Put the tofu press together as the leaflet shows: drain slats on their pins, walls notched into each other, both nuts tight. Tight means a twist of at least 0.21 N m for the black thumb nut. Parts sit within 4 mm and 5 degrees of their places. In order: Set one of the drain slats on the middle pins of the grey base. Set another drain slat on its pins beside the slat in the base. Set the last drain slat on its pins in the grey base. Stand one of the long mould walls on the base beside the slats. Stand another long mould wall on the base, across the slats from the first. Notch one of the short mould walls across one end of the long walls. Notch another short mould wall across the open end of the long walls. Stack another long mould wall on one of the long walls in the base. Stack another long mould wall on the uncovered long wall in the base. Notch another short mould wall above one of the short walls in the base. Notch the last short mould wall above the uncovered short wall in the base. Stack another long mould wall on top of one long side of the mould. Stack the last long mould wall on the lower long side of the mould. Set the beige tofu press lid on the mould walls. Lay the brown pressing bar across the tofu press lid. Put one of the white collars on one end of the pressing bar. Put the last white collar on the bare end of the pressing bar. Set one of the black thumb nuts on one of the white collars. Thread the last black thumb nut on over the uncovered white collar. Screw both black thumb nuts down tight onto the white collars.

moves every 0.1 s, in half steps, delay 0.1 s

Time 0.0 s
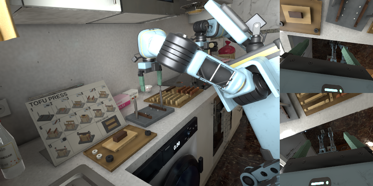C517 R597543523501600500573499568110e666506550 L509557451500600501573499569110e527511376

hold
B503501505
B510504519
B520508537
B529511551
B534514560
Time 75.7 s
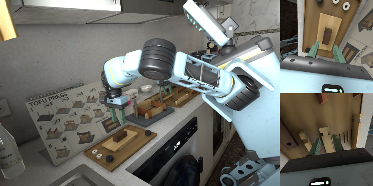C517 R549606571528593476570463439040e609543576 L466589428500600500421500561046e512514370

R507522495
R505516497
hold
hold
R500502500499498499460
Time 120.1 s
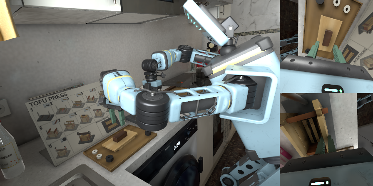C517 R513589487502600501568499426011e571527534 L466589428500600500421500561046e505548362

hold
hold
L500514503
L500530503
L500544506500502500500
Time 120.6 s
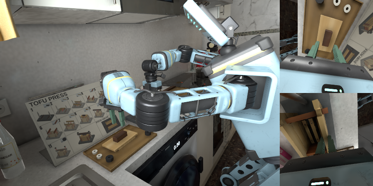C517 R513589487502600501568499426011e571527534 L466592429500600500421500561046e504549362

L500552506
L500554503500502503500
L500550500
L500542500
L500532500500500500460
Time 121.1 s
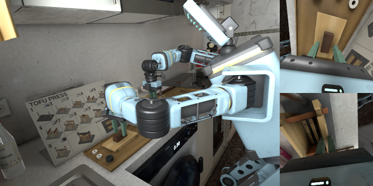C517 R513589487502600501568499426011e571527534 L466605430499600500422499562046e505555362

L500518500500500500460
L500504500500500500460
L500500500
R500500500500500500510
hold
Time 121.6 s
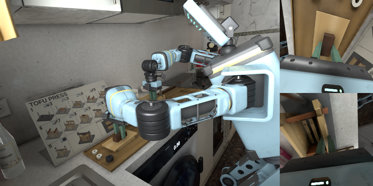C517 R513589487502600501568499426020e572527534 L466608430499600500422499562029e505555362

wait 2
R500498500 L500498500
R500488500 L500488500
R501474501 L500474500
R502454504 L503456503
R503436511500500500520e514466499 L507440507
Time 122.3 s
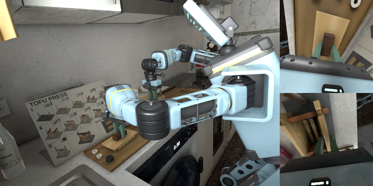C517 R513586487502600501568499426021e572526534 L466605430499600500422500562029e505555362

R509418535e525458514 L524418518500502500500e496464510
R515414561500498500500e537460533 L540406533500504500500e494456519
R522434592 L561412552500506500500e493458529
R529468612500498500500 L580430563499508499500
R531492621500496500500 L589444574500508500500
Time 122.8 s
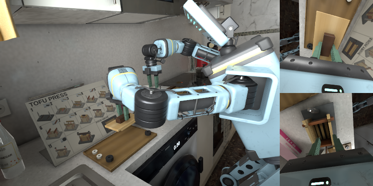C517 R517566503502600501568499427041e582517544 L477583438499600500423499564029e503544368

R533510623 L593460580501508499500e491466556
R531520621500498500500 L589466584501508499500e492456563
R531524621500496500500 L585464589500506500500e496456580
R531524621500496500500 L575464596500506500500e502450588
R531526621500496500500 L566468604501508499500e510446597
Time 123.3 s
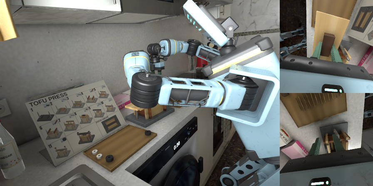C517 R525569532501600500571499429041e595521560 L499573458499600500428499569029e501536382

R531524621 L555472610501508499500e515460607
R531526621500498500500 L546482613500506500500e519476614
R531526621501496499500 L534514597500504500500
R531524621 L524542572501504501500
R531530619500498500500 L511552539
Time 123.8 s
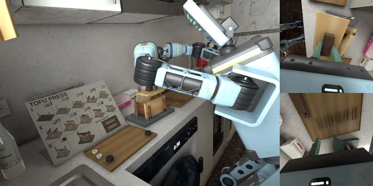C517 R533576565502600499573498432041e608528572 L513568486500600500432500573029e505527410

R530530617501496501500e531522519 L502538513
R531540613e524524516 L499520501
R529548609501498501500e512528513
R524562591500498500500e505532510
R518566570
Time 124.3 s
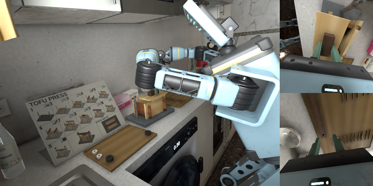C517 R542586596501600499575498434041e615535577 L515577491500600501433499574029e505532414

R511556539
R504538517
R500518503
hold
R500500500500498500500
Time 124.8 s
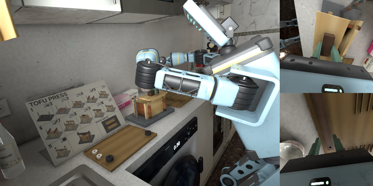C517 R544598606501600499575498434041e615541579 L515577491500600501433499574029e505532414

hold
R499500499
hold
hold
L492498509
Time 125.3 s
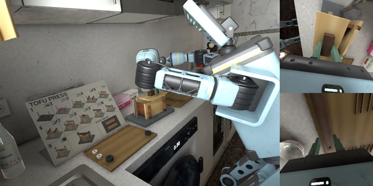C517 R544598606502600499576498435041e615541579 L515577491500600501433499574029e505532414

L483498519501502499500
L475498528
L472498531
L475500526500500500500
L484504518
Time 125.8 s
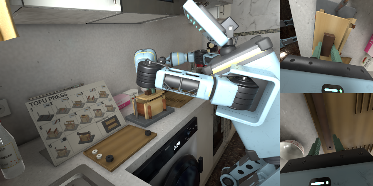C517 R544598606502600499576498435041e615541579 L509577497501600501433500575029e507533420

L492508509500500500500
L497512503
L500514500
L500514500
L500518500
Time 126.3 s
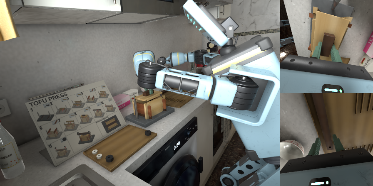C517 R544598606501600499576498435041e615541579 L508579499501600501433500575029e507534421

L500524500e497508497
L500526500e499504499
L500520500
L500510500
hold
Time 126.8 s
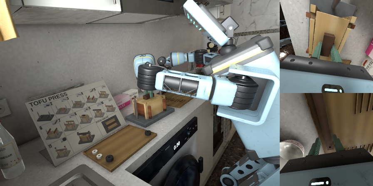C517 R544598606501600499576499435041e615541578 L507584499501600501433500575029e507536421

hold
hold
R501508499
R500520497
R500534497501502501500
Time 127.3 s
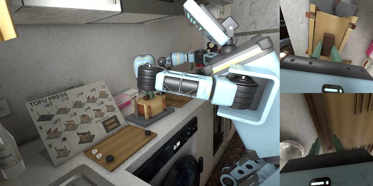C517 R544600606501600499576498435041e615542579 L508586499501600501433500575029e506536421

R500542497
R500542500
R500540500
R500532500
R501524499500500500460
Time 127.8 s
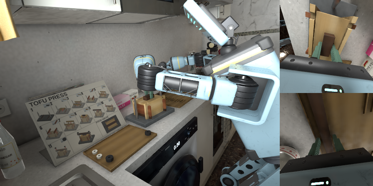C517 R544610605501600500575499434041e615546579 L508586499501600501433500575029e506536421

R500512500
hold
hold
L500500500500500500510
hold
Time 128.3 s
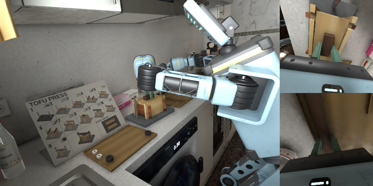C517 R544612605501600500575499434030e615547579 L508586499501600501433500575029e506536421

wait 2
R500500500
R500490500 L500490500
R499478499 L499476499500500500495
R497460492 L498456496
R493448478 L495446485
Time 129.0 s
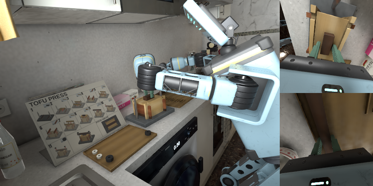C517 R544610605501600500575499434029e615546579 L507583499501600501433500575039e507535421

R483440450500502500500 L480454450
R473436422 L462474413500498500500
R466438403500502500500e495482493 L451496390499496499500e474502397
R463446395 L449512385499496499500e479508391
R462454392499502499500 L452522391e485516393
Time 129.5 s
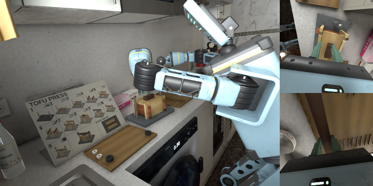C517 R539595590500600500574500433029e614540578 L500574483501600501432500574034e503532405

R459454389499504499500 L451524392500496500500
R464464387 L449532388
R461462388500504500500e454454462 L447530391500496500500
R462460389 L446528396499496501500e512518411
R462458389500504500500 L443530396497496500500
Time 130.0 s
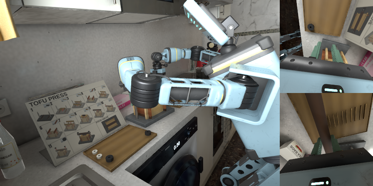C517 R528584560501600500572499431029e604531571 L486581453501600501430499571034e502538377

R461458388 L437526399
R461464390500502500500 L432532402500496500500
R462462389500504500500 L425530407500496500500
R462460389 L422528410500496500500
R461462388500502500500 L418530414e509506478
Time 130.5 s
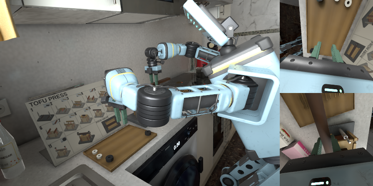C517 R517572527501600501570500428029e586522553 L466590424501600501428500569034e507545357

R461464388500502500500 L416532420499498501500
R461466388500504500500 L424532429499496501500
R462474389 L436534440
R464484396 L455528460
R471500412500502500500 L478522480
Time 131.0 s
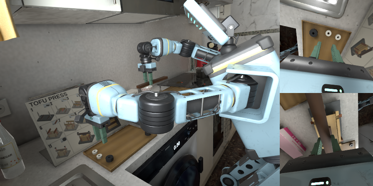C517 R507563500501600501568500427029e575519533 L448598406501600500426501567034e507547356

R481516443 L493514493
R491520474
R498514493499500501500
R500506500
hold
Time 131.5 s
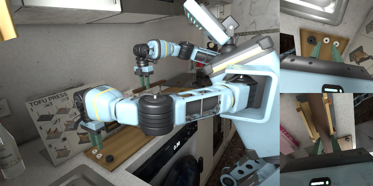C517 R503566486501600500567500426029e569521522 L445601403500600500426500567034e507549356

hold
R492502509
R483504519
R480506522
R481508521
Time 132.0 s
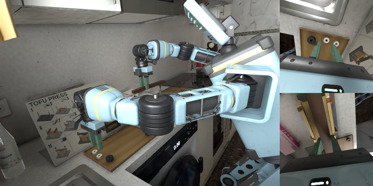C517 R500567489501600500567499426029e568523520 L445601403500600500426500567034e507549356

R489510512
R497512503
R500514500
R500516500
R500518500501500499500
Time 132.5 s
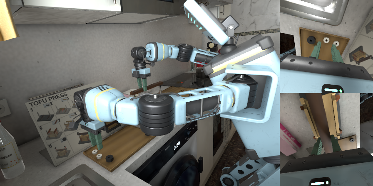C517 R498570491501600500567500426029e568525521 L445601403500600500426500567034e507549356

R500522500
R500528500
R500530500
R500528500
R500524500499500501500
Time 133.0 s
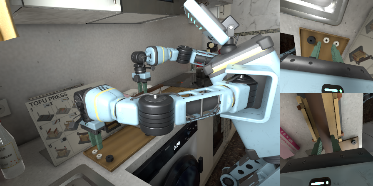C517 R498576491502600501567500426030e567527522 L445601403500600500426500567034e507549356

R501514501
hold
hold
hold
L499514499
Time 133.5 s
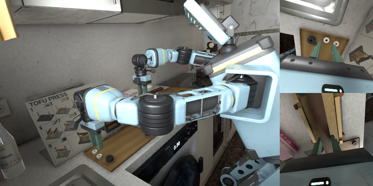C517 R498580491501600500567500426029e567529524 L445601403500600500426500567034e507549356

L497528500
L499542499
L499548499501500501500
L499544499
L500532500500500500466
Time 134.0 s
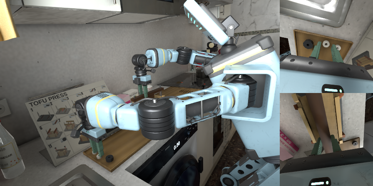C517 R498580491501600500567500426029e567529524 L444611403500600501426500567034e507553356

L499518501
hold
hold
R500502500501500499510
hold
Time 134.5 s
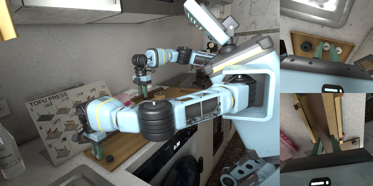C517 R499580491501600500567500426029e567529523 L444613403500600500426500567023e507554357

hold
hold
R500498500 L500500500
R500488500 L500490500
R500474500 L501478501
R503458505 L507462507501502501500e500480494
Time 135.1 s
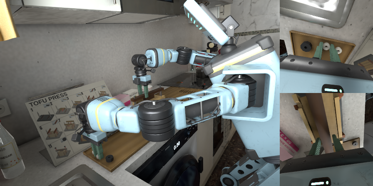C517 R499579491502600501567500426039e567529523 L444612403500600500426500567023e507553357

R508448518500500500503e513470503 L517450517500506500500
R526462555 L536442540500514500500
R542478591499500501500 L555436565500524500500
R552506613 L571452579499530499500
R554510614 L576454589500532500500
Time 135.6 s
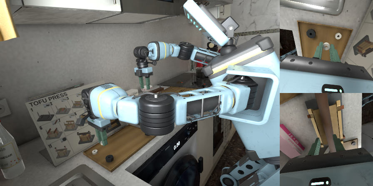C517 R505570505501600501567500426042e576522538 L454598413499600500435499576023e507547356

R555514613500500500500 L578462590500534500500
R555516610e569500585 L579464589501534499500
R553518612e567504575 L579468589501536499500e484480542
R553518612 L578468590500536500500e485476553
R555518613500500500500 L576470592500538500500e485480559
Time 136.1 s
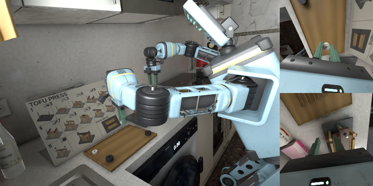C517 R520574535501600500567500426042e594524561 L475588437499600501463499593023e504542366

R555520613 L576472589500538497500e487480563
R553516612501500501500 L572470591501536499500
R553518609 L569470594500536500500
R547516601 L566470594500538500500
R542516588 L564468597501538499500e500476594
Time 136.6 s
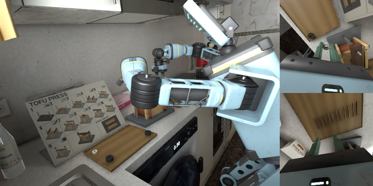C517 R535579565500600500567500426042e612529574 L495580462500600500497500600023e501537387

R529510563 L560468601501536499500e509476601
R518504537 L557468604500536500500e516478605
R509502516 L553470606500536500500e525480608
L550468609501534501500e535476608
R500500500 L549472610501532499500e543484611
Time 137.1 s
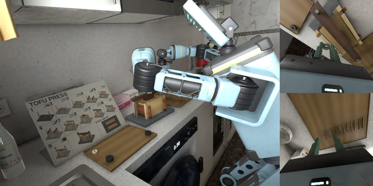C517 R541581577500600500567500426042e617531577 L511571490501600500531500595023e506531416

L548472609503532500500e552484607
L541482601501528501500e557492601
L536484589501522501500e559490587
R500502500 L526500561500512500500
L513506536
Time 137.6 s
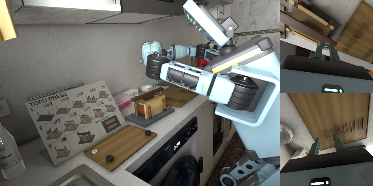C517 R541581577500600500567500426042e617531577 L523566516501600500554499584023e521528441

L502508515
hold
hold
hold
L508504494
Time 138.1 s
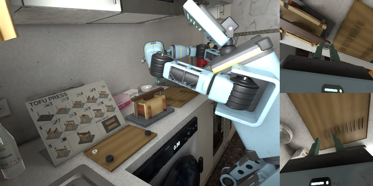C517 R540581577500600500567500426042e617531577 L524567519501600500554499584023e522529443

L515506486501500501500
L515508486
L512510489
L507512495
L503512500
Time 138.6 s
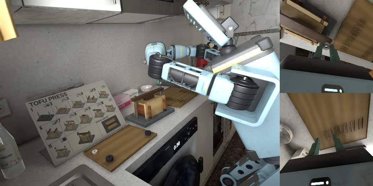C517 R540581577500600500567500426042e617531577 L527569516500600501554499584023e519529440

L500514500
L500514500
L500518500
L500522500
L500522500
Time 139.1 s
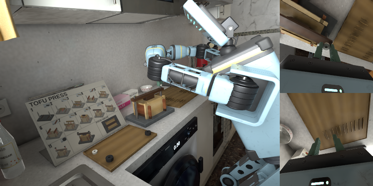C517 R540581577500600500567500426042e617531577 L527573517500600501554499584023e519531440

L500520500
L500512500
hold
L500500500
hold
L500500500500500500510
hold
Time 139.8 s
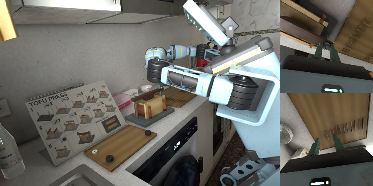C517 R540581577500600500567500426042e617531577 L527576517500600501554499584023e518534440

hold
hold
L500498500
L500488500
L499476499
L497456495e507472495
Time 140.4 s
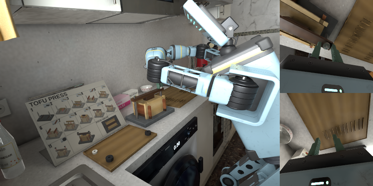C517 R540581577500600500567500426042e617531577 L527575517500600501554499584033e518533440

L489442488500498500506e506462490
L465448458500490500500
L439466427500482500500
L422490407500478500500
L419504404500474500500
